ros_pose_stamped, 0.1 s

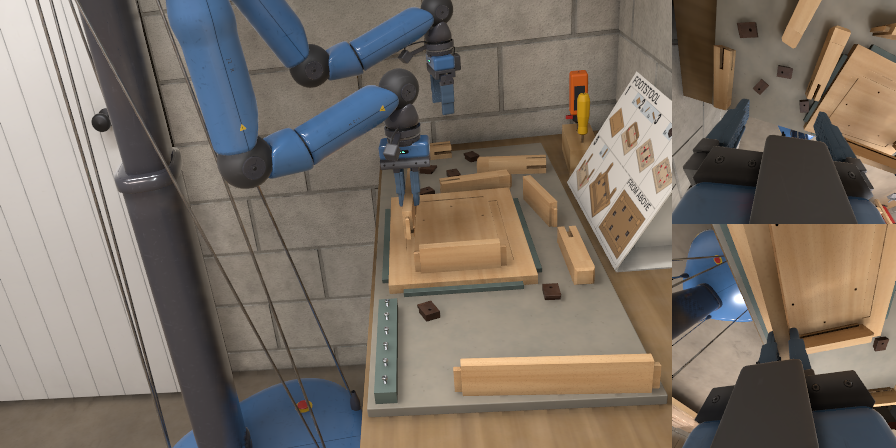R 389 -104 159, 0 -2 -100, 97 -23 0, 17. L 552 274 220, 0 0 -100, 0 -100 0, 94. Base. Camera 196 -1365 753, 3 90 -44, 99 -10 -13
right_pose: {position: {x: 0.3894, y: -0.1042, z: 0.1591}, orientation: {x: 0.786, y: 0.619, z: -0.006, w: 0.006}}
right_gripper: {position: 0.0173}
left_pose: {position: {x: 0.5521, y: 0.2741, z: 0.2200}, orientation: {x: -1.000, y: 0.000, z: 0.000, w: 0.000}}
left_gripper: {position: 0.0940}
base: {forward: 0.0000, left: 0.0000, turn_left: 0.000}

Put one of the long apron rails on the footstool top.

right_pose: {position: {x: 0.3860, y: -0.0881, z: 0.1216}, orientation: {x: 0.771, y: 0.636, z: -0.002, w: 0.003}}
right_gripper: {position: 0.0001}
left_pose: {position: {x: 0.5521, y: 0.2739, z: 0.2201}, orientation: {x: -1.000, y: 0.000, z: 0.000, w: 0.000}}
base: {forward: 0.0001, left: 0.0000, turn_left: 0.000}
